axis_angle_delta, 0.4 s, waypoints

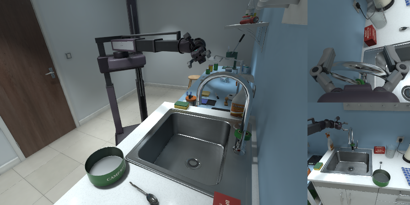R 991 253 396, 86 -47 -20, -51 -70 -50, 70. Camera 1548 -78 525, -88 20 -43, 26 96 -8

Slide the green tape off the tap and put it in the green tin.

position: 4.9 11.1 3.7; rotation: -0.88 -0.08 0.46 25.9
